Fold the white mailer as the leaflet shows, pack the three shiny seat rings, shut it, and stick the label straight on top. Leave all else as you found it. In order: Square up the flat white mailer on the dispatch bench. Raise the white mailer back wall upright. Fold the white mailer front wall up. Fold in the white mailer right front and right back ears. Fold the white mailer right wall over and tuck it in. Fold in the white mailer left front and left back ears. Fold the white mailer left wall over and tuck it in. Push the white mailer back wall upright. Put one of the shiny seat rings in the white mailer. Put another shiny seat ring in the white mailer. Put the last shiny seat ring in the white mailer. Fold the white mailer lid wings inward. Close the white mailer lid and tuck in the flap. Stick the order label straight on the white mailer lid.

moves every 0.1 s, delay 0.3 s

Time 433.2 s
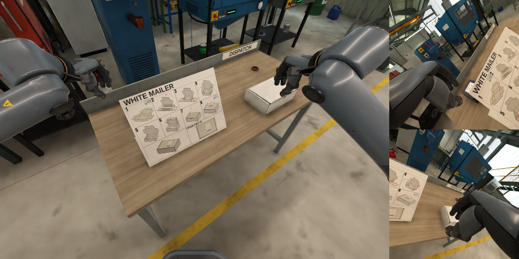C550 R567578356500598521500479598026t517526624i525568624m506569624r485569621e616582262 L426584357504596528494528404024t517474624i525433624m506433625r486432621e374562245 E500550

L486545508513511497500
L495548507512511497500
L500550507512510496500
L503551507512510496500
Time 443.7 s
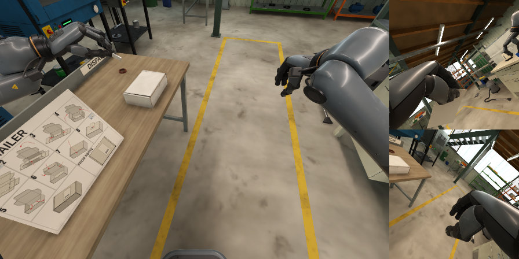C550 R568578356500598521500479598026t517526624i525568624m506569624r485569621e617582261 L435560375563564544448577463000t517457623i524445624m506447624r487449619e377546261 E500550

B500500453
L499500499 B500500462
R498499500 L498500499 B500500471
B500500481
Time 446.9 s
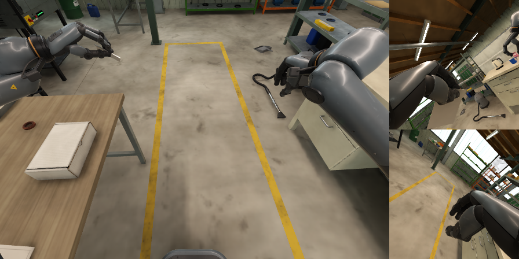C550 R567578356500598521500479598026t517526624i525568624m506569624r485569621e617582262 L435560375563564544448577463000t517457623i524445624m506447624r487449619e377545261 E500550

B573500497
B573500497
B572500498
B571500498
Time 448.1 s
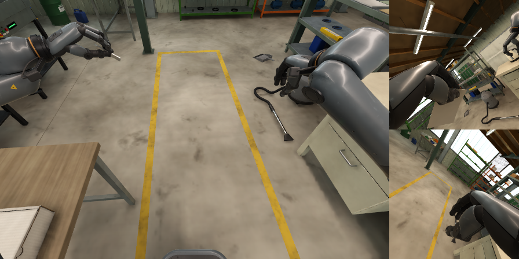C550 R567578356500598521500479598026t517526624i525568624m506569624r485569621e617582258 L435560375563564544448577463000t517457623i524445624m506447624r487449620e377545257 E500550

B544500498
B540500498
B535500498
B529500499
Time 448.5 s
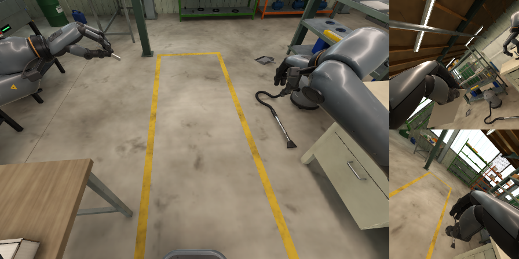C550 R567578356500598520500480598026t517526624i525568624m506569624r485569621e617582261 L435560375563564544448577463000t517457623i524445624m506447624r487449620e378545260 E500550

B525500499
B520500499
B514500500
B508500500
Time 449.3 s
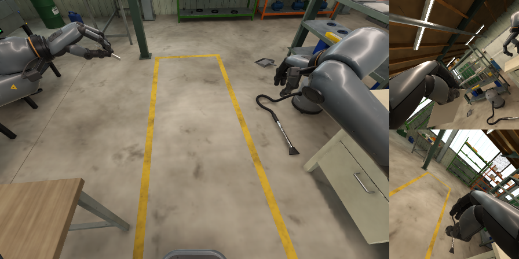C550 R567578356500598520500480598026t517526624i525568624m506569624r485569621e617582261 L435560375563564544448577463000t517457623i524445624m506447624r487449620e377545260 E500550

hold
hold
B500500503
B500500509
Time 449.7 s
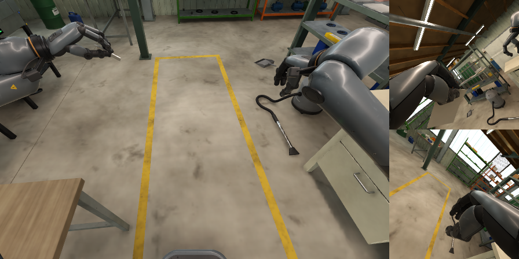C550 R567578356500598521500479598026t517526624i525568624m506569624r485569621e617582262 L435560375563564544448577463000t517457623i524445624m506447624r487449620e377545261 E500550

B500500517
B500500524
L498500500 B500500530
R498500500 B500500536
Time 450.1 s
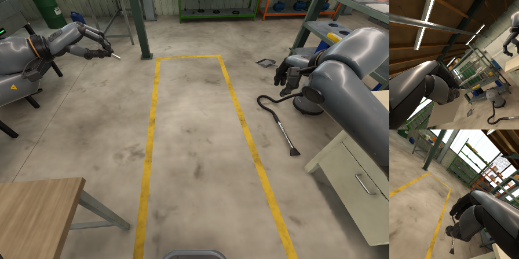C550 R567578356500598521500479598026t517526624i525568624m506569624r485569621e616582262 L435560375563564544447577463000t517457623i524445624m506447624r487449620e377545261 E500550

L499500499 B500500542
B500500547
R499499500 B500500552
B500500557
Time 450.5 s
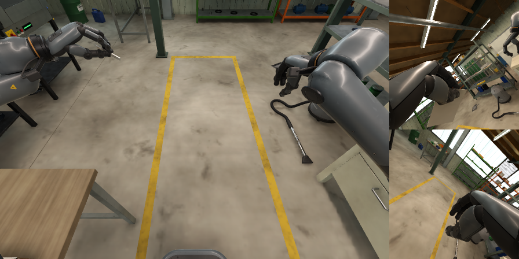C550 R567578356500598521500479598026t517526624i525568624m506569624r485569621e617582260 L434560375563564544448577463000t517457623i524445624m506447624r487449620e378545263 E500550

L499500500 B500500563
B500500567
L499500499 B500500571
B500500575
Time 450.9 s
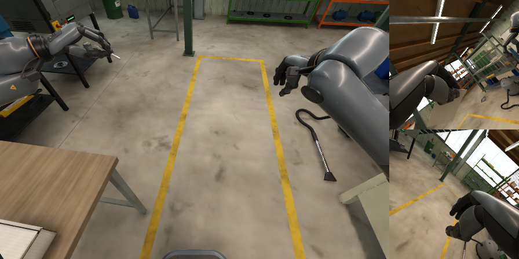C550 R567578356500598521500479598026t517526624i525568624m506569624r485569621e618582259 L434560375563564544448577463000t517457623i524445624m506447624r487449620e378545264 E500550

B500500579
R499500500 B500500582
L499499499 B500500583
B500500584
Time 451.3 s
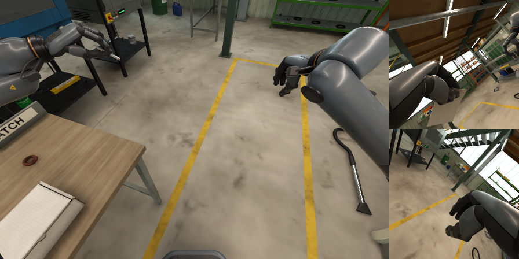C550 R567578356500598521500479598026t517526624i525568624m506569624r485569621e618582258 L434560375563564544448577463000t517457623i524445624m506447624r487449620e379545264 E500550

B500500586
Lt502483493i499515493m500509495r500502499 B500500587
B500500588
B500500587
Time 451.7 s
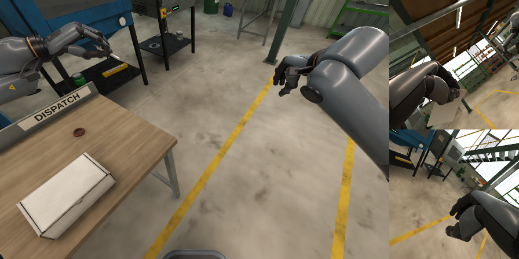C550 R567578357500598521500479598026t517526624i525568624m506569624r485569621e618582258 L434560375563564544448577463000t517457623i524445624m506447624r487449620e379545264 E500550

B500500587
B500500584
B500500582
B500500580
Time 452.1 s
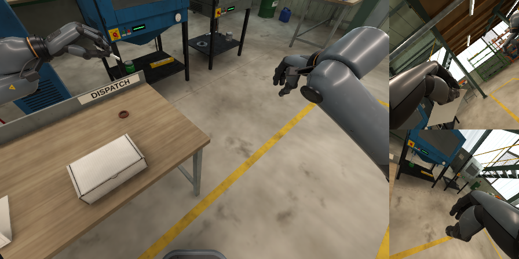C550 R567578357500598521500479598026t517526624i525568624m506569624r485569621e618582258 L434560375563564544448577463000t517457623i524445624m506447624r487449620e379545264 E500550

B500500578
B500500574
B500500570
L501500500 B500500566
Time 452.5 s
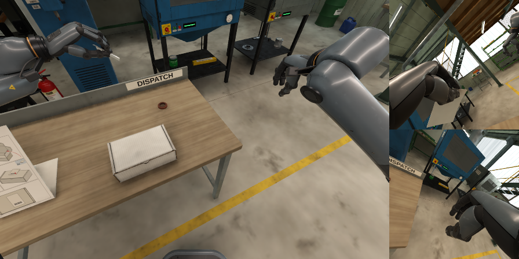C550 R567578357500598521500479598026t517526624i525568624m506569624r485569621e618582259 L434560375563564544448577463000t517457623i524445624m506447624r487449620e379545264 E500550

R501500499 B500500561
B500500556
B500500550
B500500545
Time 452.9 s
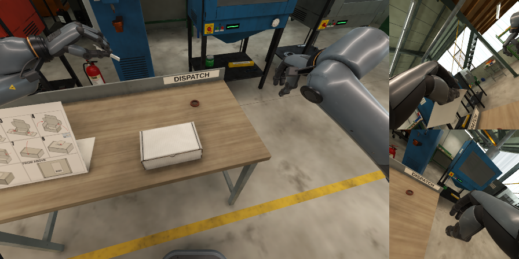C550 R567578357500598521500479598026t517526624i525568624m506569624r485569621e618582260 L434560375563564544448577463000t517457623i524445624m506447624r487449620e379545263 E500550

R501500500 L501500500 B500500539
B500500533
B500500527
R502500499 L502499500 B500500521
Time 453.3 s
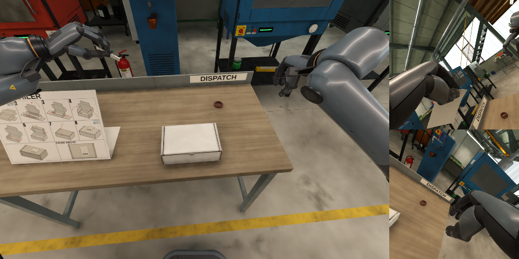C550 R567578356500598521500479598026t517526624i525568624m506569624r485569621e617582260 L434560375563564544448577463000t517457623i524445624m506447624r487449620e378545262 E500550

B500500514
L502500501 B500500507
R501499500
L501500500
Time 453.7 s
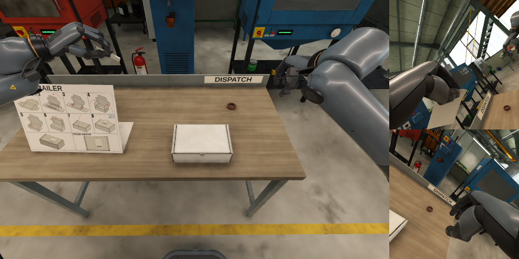C550 R567578356500598521500479598026t517526624i525568624m506569624r485569621e617582261 L435560375563564544448577463000t517457623i524445624m506447624r487449620e378545261 E500550

hold
hold
hold
R498509502499492499500 L517512496499500497500
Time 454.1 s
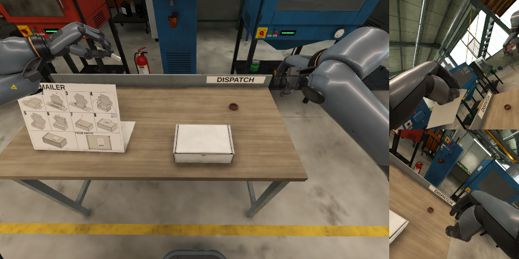C550 R567578356500598521500479598026t517526624i525568624m506569624r485569621e617582262 L435560375563564544448577463000t517457623i524445624m506447624r487449620e377545261 E500550

R496519504498485498500 L534525493498500495500
R496524506498482498500 L543531492497500494500
R497523506498482499500 L541530492497499494500
R496522505498481499500 L541531491497499494500
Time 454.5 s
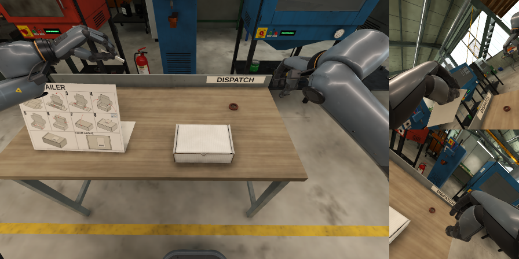C550 R566581357500598519489481597026t517526624i525568624m506569624r485569621e617583261 L442565373565562543451578462000t517457623i524445624m506447624r487449620e378549261 E500550

R495522505498481498500 L540530491498500494500
R495523505498482498500 L540530491498500493500
R495522506498482498500 L540530492497500493500
R494523506497481498500 L539530492497499494500
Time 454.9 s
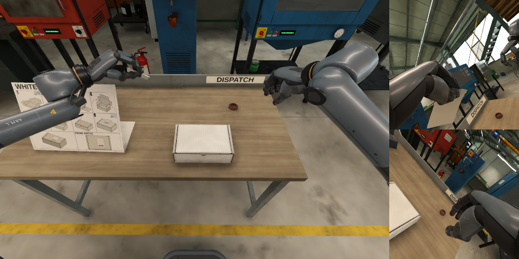C550 R565590359497599516465484592026t517526624i525568624m506569624r485569621e617584259 L457576370570559541457580458000t517457623i524445624m506447624r487449620e378557262 E500550

R495522506497481498500 L540530492497499494500
R495522505498482499500 L540531492497500494500
R495522505498482499500 L540530491497500494500
R496523505498482498500 L540531491497499494500
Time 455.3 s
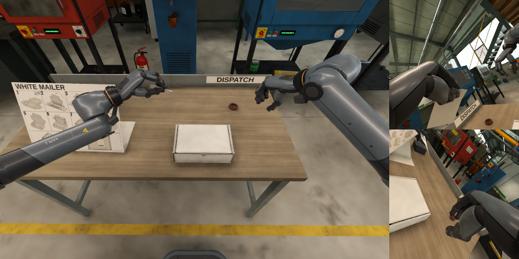C550 R562601362497599510438490578026t517526624i525568624m506569624r485569621e616584262 L477591366576553539466582454000t517457623i524445624m506447624r487449620e385579264 E500550

R496522505498482498500 L541530492497499494500
R495522505498481498500 L541530492497500494500
R495522505498481498500 L540530492498500494500
R495523506498482498500 L540531491498500494500
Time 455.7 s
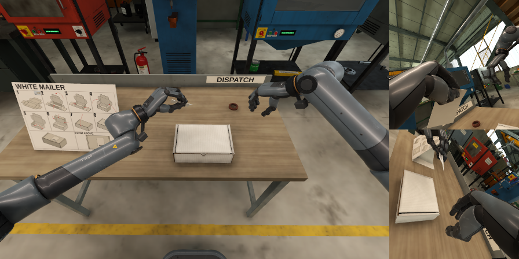C550 R560610363497600507421493561026t517526624i525568624m506569624r485569621e614584266 L493602363580548537473583451000t517457623i524445624m506447624r487449620e394593264 E500550

R495523506498482498500 L537529492497499494500
R494522505498482498500 L524518494
R495520504498483498500
R496512502499489498500
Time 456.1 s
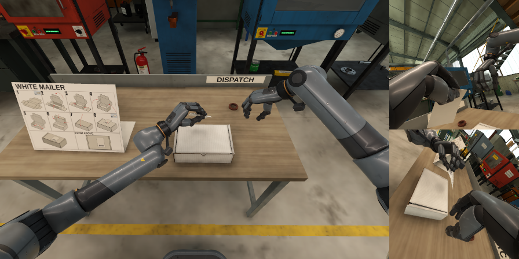C550 R558620366498600503407497537026t517526624i525568624m506569624r485569621e609585273 L510615359584542536481583448000t517457623i524445624m506447624r487449620e409608262 E500550

L498500500
R500500500500500500500
hold
hold
